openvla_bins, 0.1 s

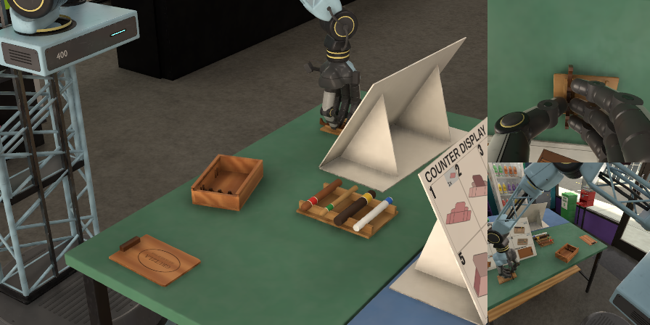R 259 -118 2063, 5 89 46, 62 -39 68, 2, tips 0 -14 175, 30 11 178, 0 11 179, -30 10 179. Base. Camera 893, -4 -89 -46

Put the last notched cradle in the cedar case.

128 123 125 128 128 128 0 128 128 128 128 128 128 128 128 128 128 128 128 128 128 128
